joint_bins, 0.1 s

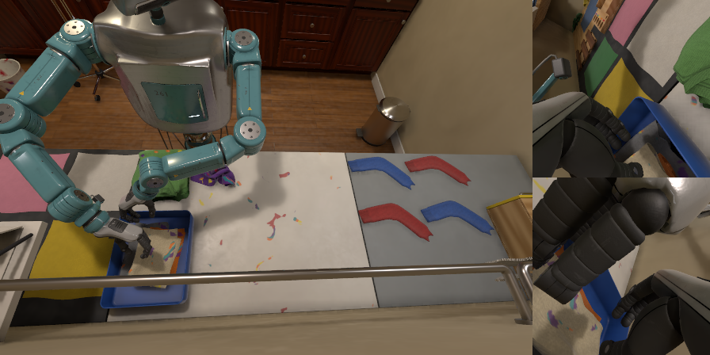R joints 88 29 -94 73 101 -32 -61, 647 -83 127, 49 3 -87, 7 99 8, 30, tips 15 24 124, 21 69 125, 4 69 125. L joints 85 8 -87 80 69 -53 -15, 533 -83 125, 28 10 -95, -13 99 7, 30, tips 15 -25 124, 21 -70 125, 4 -69 125. Torso joints 298. Base. Camera 782 239 905, -44 10 -89, 4 100 9

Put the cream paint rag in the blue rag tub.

127 123 128 122 129 126 125 82 128 128 128 128 128 128 128 128 128 125 132 129 128 130 132 122 82 128 128 128 128 128 128 128 128 128 128 128 128 128
